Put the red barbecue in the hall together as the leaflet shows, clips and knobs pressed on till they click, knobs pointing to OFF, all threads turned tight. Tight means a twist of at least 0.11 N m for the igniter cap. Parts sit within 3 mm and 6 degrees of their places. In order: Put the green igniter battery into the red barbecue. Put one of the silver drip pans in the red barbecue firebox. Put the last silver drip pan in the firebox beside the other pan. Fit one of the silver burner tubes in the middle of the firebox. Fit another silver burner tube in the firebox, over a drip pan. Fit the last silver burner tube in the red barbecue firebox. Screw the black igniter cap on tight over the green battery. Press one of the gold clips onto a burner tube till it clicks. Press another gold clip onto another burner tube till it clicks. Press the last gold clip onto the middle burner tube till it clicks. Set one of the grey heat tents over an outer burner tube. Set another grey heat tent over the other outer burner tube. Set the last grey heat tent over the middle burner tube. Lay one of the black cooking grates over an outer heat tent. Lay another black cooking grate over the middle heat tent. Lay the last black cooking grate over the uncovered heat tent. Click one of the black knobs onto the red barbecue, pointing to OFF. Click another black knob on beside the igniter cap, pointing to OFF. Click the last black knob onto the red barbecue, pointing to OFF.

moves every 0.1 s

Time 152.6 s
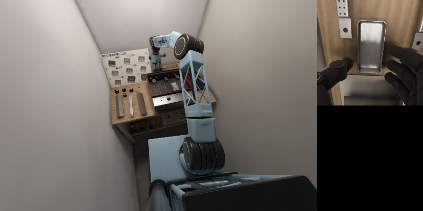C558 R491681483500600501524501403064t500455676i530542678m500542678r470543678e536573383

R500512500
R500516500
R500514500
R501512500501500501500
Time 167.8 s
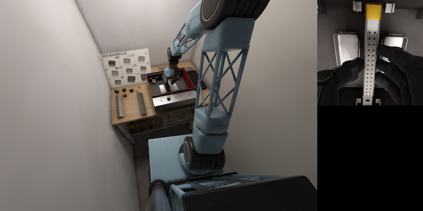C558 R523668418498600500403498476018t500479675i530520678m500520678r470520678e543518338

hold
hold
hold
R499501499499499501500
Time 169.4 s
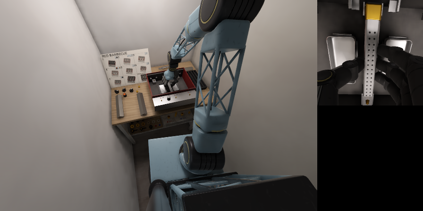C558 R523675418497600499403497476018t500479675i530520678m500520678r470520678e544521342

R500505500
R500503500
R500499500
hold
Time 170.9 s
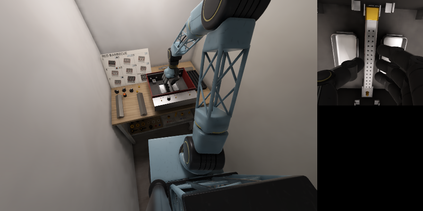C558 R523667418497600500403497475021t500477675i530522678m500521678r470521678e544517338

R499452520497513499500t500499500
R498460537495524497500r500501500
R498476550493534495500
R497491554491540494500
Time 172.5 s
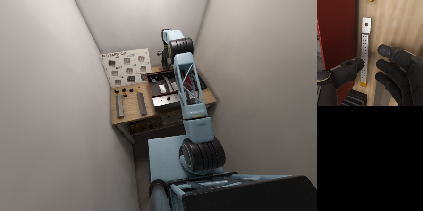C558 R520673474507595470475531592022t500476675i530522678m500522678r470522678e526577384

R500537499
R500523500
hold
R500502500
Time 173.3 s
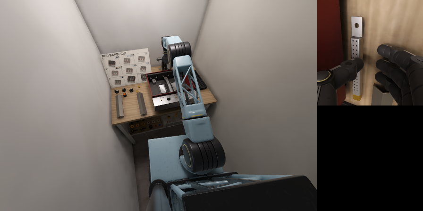C558 R520684475507595471475530592023t500473676i530519677m500519677r470520677e526582385

Rt500481501i500486495m500486495r500486495
Rt500483500i500486494m500486494r500487494
Ri500487494m500487494r500487494
Rt500492499i500491495m500491495
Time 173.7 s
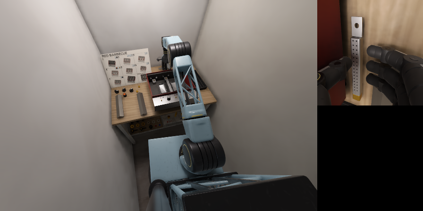C558 R520684475507595471475530592025t500451677i530500670m500500670r470501670e526582385

hold
hold
hold
R501508499
R501515499
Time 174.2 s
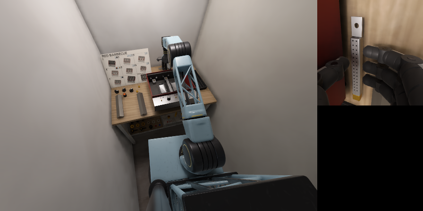C557 R520685475507595471475530592025t500448676i530497667m500496667r470497668e526582386

R501518499
R500513500
R498507501
R496503503
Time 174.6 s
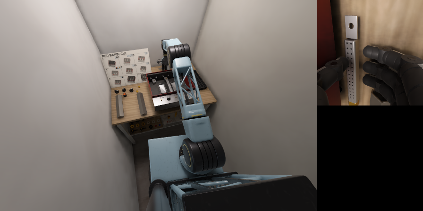C557 R520690475508595471475530592026t500447676i530497667m500496667r470497668e526585387

R494503504
R492502505t500503501
R490502506t500506501
R489502507t500508501
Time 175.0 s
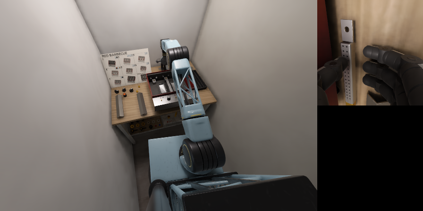C557 R518690477508595470475531592028t500445676i530497667m500496667r470497668e525589388

R490502507t500510501
R491502506t500510500
R493503504
R494503504t500508499
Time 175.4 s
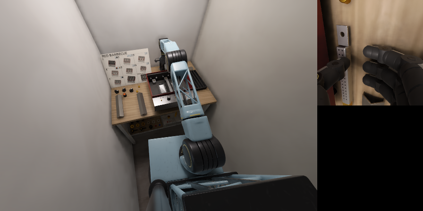C557 R514689479508595470475531592024t500449677i530497667m500496667r470497668e523594389

Rt500505498
R498503501t500503498
R499496501t500500498
R499485501t500498499
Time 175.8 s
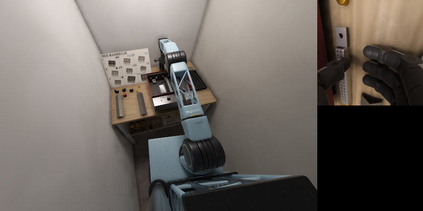C557 R514689479508595470475531592022t500451675i530497667m500496667r470497668e523595389

R502468500502500501500t500496501
R506456498503500501500
R519456496505500502500e505447484
R530464494507500502500
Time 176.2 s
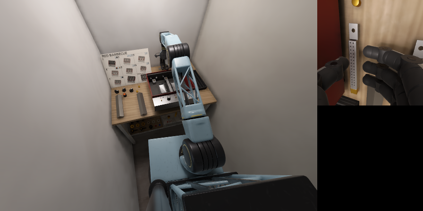C558 R517675479506596474475526593026t500447675i530497667m500496667r470497668e524581385

R530489494506501502500
R519522496504500501500
R507541499501500500500
R501536500
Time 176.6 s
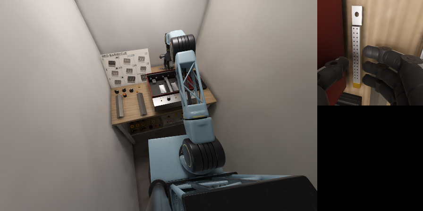C558 R525680477504598480475520595026t500447676i530496667m500496667r470497668e528573382

R501519499
R501508499
R500501500
hold
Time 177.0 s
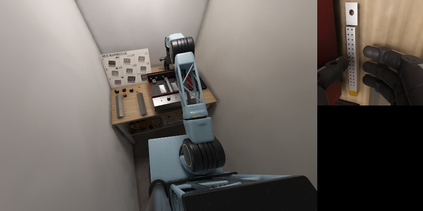C558 R526685477505598480475520595026t500447676i530496667m500496667r470497668e528575383

hold
R500501499499500500500
R502503497497500499500
R503507496495500499500
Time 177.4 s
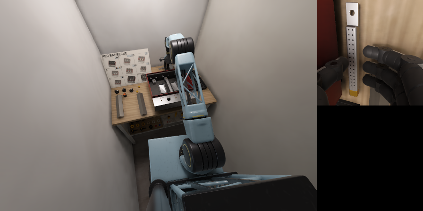C557 R526685477505598478475522594026t500447676i530496667m500496667r470497668e528576384

R502510497494500499500
R501511497494500499500
R500511499496500499500
R500509500498500499500
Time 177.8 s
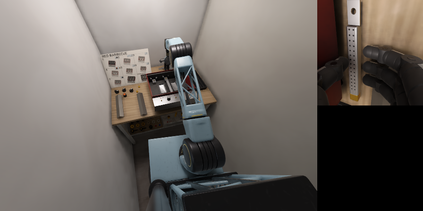C558 R526689475506596471475529592026t500447676i530496667m500496667r470497668e528584387

R501507500
R500504500
Rt500502501
Rt500504501
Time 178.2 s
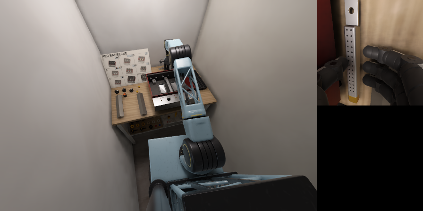C557 R526690476507595470475531592027t500446676i530496667m500496667r470497668e528587387

Rt500505501
Rt500506501
R500504501
R499504504t500505500
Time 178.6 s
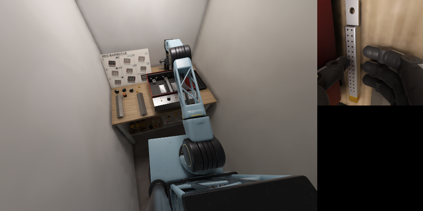C557 R526690476507595470476531592025t500447676i530496667m500496667r470497668e528587388

R499504507t500505499
R498504510
R497504511t500506498
R497504512t500507499
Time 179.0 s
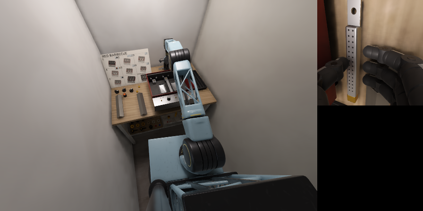C557 R526690479507595470476531592026t500447675i530496667m500496667r470497668e528593389

R497503510
R498503509
Rt500506501
R499503503
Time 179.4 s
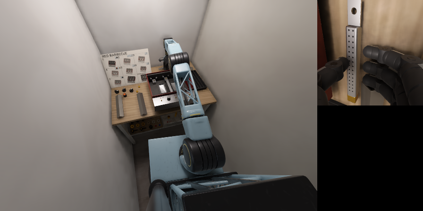C557 R525690482507595470476531592025t500448675i530496667m500496667r470497668e529599391

Rt500506502
hold
hold
R500503501
R500500501t500506500
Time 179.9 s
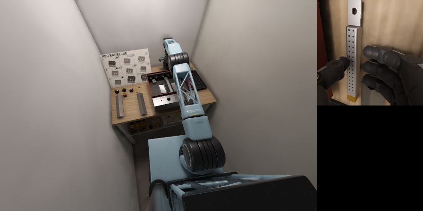C557 R525690482507595470475531592025t500448677i530496667m500496667r470497668e529599391

R501499499503501501500t500505499
R502499496505502502500t500504498
R502500493507502502500t500502498
R503502492507503502500t500498498
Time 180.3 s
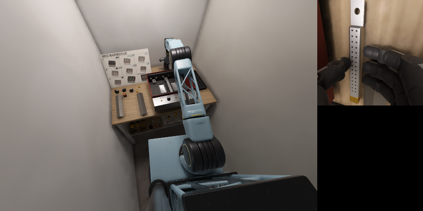C557 R525690480505597475477525594022t500451675i530496667m500496667r470497668e528589388

R502504493506502501500t500495499
R502505496504501501500t500493500
R500505498t500496501
R500504499501500500500t500499501
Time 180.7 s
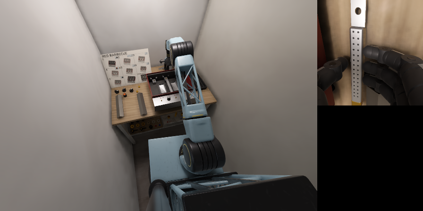C558 R526692479503598480478521595028t500445675i530496667m500496667r470497668e529581386

R500503500t500502501
hold
hold
hold
Rt500502500i500498498m500498498
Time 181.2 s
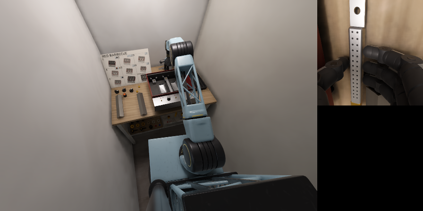C557 R526692479503598480478520596025t500447676i530496667m500496667r470497668e528581386

Rt500516501i500494495m500494495r500494495
Rt500516501i500494495m500494495
Rt500517500i500495495m500495495r500495495
Rt500523497i500493494m500493494r500494494
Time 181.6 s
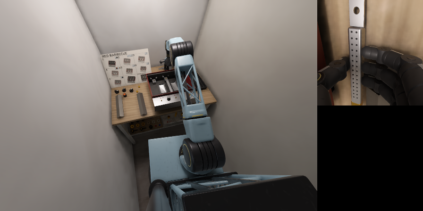C557 R526692479504598480478520596018t500453677i530494664m500494664r470494665e528581386

R500501500t500525495i500491492m500491493r500492493
Ri500489491m500489491r500490492
Rr500489491
hold
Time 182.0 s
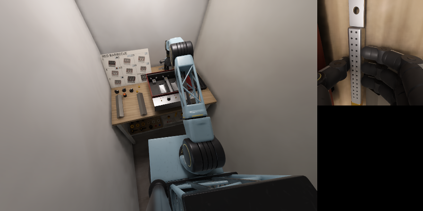C558 R526693479504598480478520596017t500453677i530494663m500494663r470494663e528581386

Ri500489491m500489491r500489491
hold
hold
R500489500
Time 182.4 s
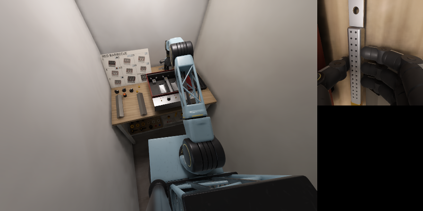C558 R526692479504598480478520595017t500453677i530493662m500493663r470493663e528581386

R500475500
R500457500
R500447500
R500439500
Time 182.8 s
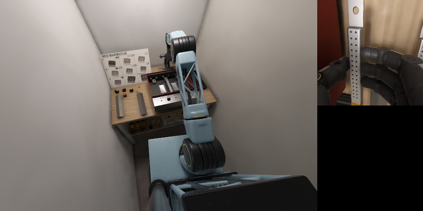C558 R526675479503598481478520596017t500453677i530493662m500493663r470493662e529573383

R500436498500502500500
R495440487500508500500
R489450475501515499500
R484469463502522499500
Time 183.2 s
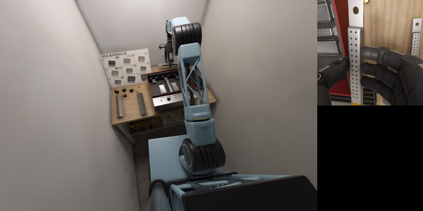C558 R523652472501598482493518598017t500453677i530493662m500493662r470493662e528557375

R482486457502528499500
R481497453502534499500
R479498450502539500500e482457458
R477498447501543500500
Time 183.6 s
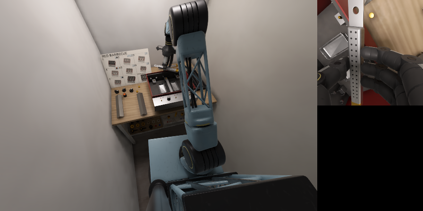C558 R514651452493599487542514590017t500453677i530493662m500493662r470493662e522537358

R478498446500544501500
R478499446499544502500
R477499444498543503500
R476502444497539503500
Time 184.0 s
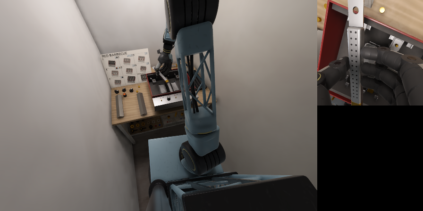C557 R504651430483598494586518548017t500453677i530493662m500493662r470493662e517522339

R478511448497532502500
R484524460497521502500
R491540479498510501500
R498546495
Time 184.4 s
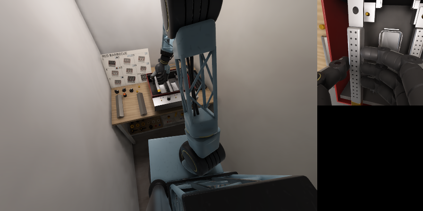C557 R499663417480598496595520523017t500453677i530493662m500493662r470493662e515518331

R500540501
R501524500
R501510499
hold
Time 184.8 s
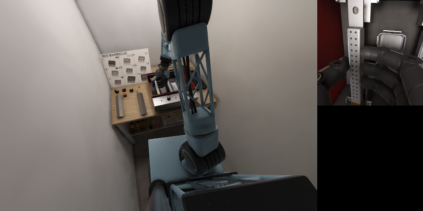C558 R499672417480598496595520524017t500453677i530493662m500493662r470493662e513522338

R500499500
hold
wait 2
R500500500499500503500
R501502500498500505500
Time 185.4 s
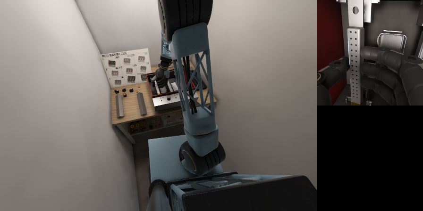C557 R499672417479598495595522524017t500453677i530493662m500493662r470493662e514522338

R502504500498500505500
R501505500
R500505499
R501505500
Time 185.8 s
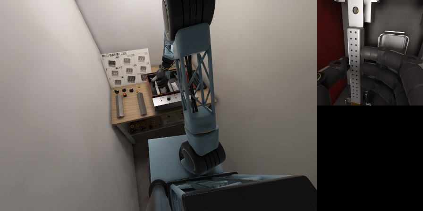C557 R499674417475597494594526523017t500453677i530493662m500493662r470493662e516524341

R501505500
R500505500
R500506499
R500506500
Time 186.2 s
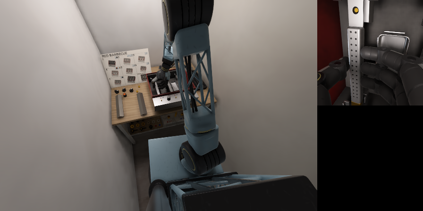C558 R499676417475597494594526523017t500453677i530493662m500493662r470493662e516525342

R500505500
R500505500
R500505500
R501505500
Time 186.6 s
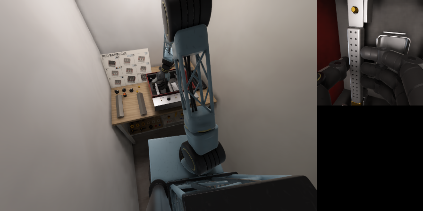C557 R499679417475597494594526523017t500453677i530493662m500493662r470493662e516526344

R500504500
R500499500
hold
hold
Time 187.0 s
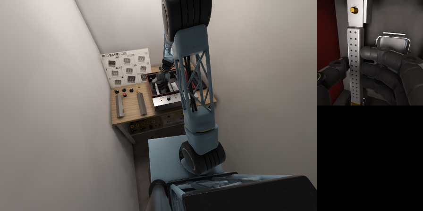C558 R499679417474596494594526523017t500452677i530493661m500493662r470493662e516526344

hold
hold
hold
Rt500491500i500504505m500505505r500504505
Rt500486499i500506505m500506505r500506505
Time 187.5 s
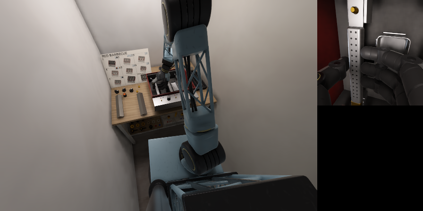C558 R499679417475597494594526523021t500450677i530494663m500494664r470494664e516526344

R500500499t500481498i500507506m500507506r500507506
Rt500490499i500504504
Rt500503500i500500501m500499501r500500501
Rt500510500i500498499m500497499r500497499
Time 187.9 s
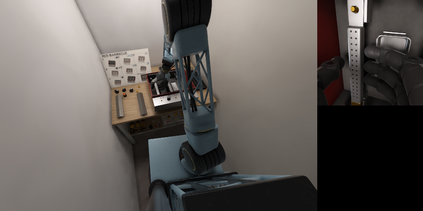C557 R499679417475597494594526523037t500438676i530499668m500499668r470499668e516526344

Rt500510500i500497499r500497499
Rt500507499
Rt500504500
hold
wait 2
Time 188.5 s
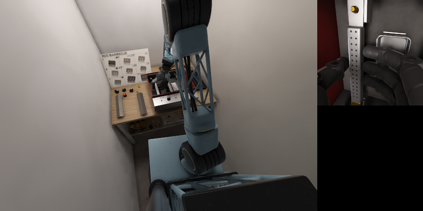C558 R499679417475597494594526523024t500449676i530496667m500496667r470496667e516526344

R500491500
R501479501
R501462503
R503453508
